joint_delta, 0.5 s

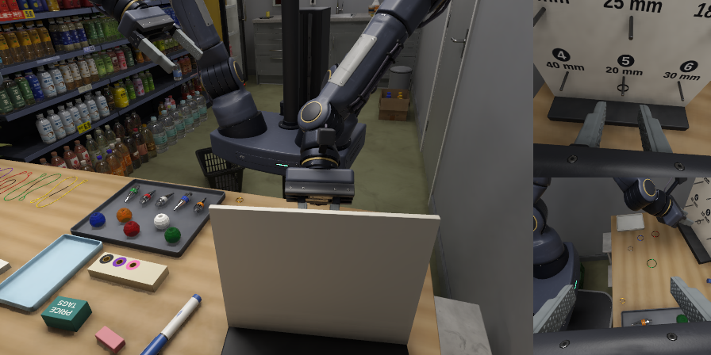R joints -22 11 -11 91 30 82 87, 393 -60 358, -13 73 -68, 99 17 -1, 110. L joints 26 30 25 116 49 -40 118, 571 307 129, 76 26 -59, 32 -95 0, 36. Torso joints 538. Camera 960 436 487, -76 -42 -50, -46 89 -5

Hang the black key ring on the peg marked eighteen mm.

R500499500501500500500500 L505585483413463512494495
